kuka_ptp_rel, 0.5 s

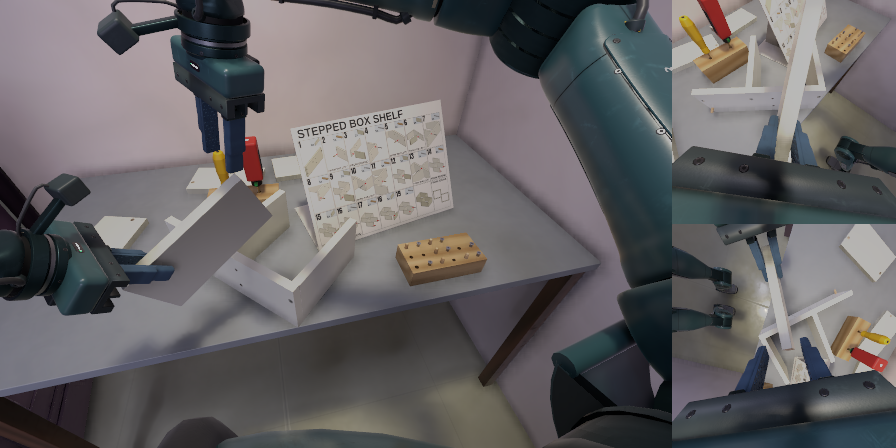R joints 114 20 -95 80 -67 87 -53, 499 -31 377, 7 17 -98, 91 39 13, 45. L joints 60 53 -61 120 -106 58 -8, 466 93 241, 38 -60 -71, -90 -40 -15, 18. Torso joints 405. Base. Head -22 42. Camera 108 -31 580, 69 -28 -67, -37 -93 0

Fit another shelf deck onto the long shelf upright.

R: PTP_REL {A1 -0.01, A2 -0.04, A3 -0.01, A4 -0.05, A5 0.00, A6 0.01, A7 -0.01}
L: GRIP(0.3)
SET_base({forward 10.0, left 73.7, turn_left 0.10})
